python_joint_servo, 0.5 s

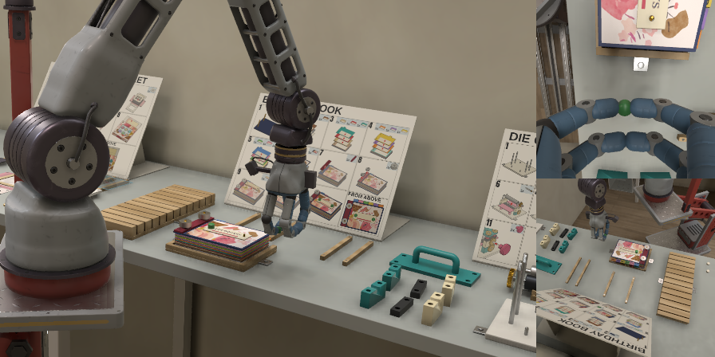R joints -25 27 124 -1 28 -29, 691 185 78, 1 0 -100, 58 81 0, 9, tips 19 -13 130, 18 12 130, -18 6 127, -18 -7 127. Torso joints 403. Base. Camera 376 -1099 557, 20 94 -27, 98 -19 6
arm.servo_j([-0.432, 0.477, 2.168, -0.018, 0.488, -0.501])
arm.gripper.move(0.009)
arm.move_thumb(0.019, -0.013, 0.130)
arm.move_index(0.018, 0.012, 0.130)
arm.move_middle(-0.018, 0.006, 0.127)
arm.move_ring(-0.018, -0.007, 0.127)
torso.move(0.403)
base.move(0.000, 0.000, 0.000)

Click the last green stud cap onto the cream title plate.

arm.servo_j([-0.597, 0.515, 2.174, -0.006, 0.444, -0.346])
arm.gripper.move(0.000)
arm.move_thumb(0.018, -0.008, 0.127)
arm.move_index(0.018, 0.004, 0.126)
arm.move_middle(-0.018, 0.004, 0.126)
arm.move_ring(-0.018, -0.005, 0.126)
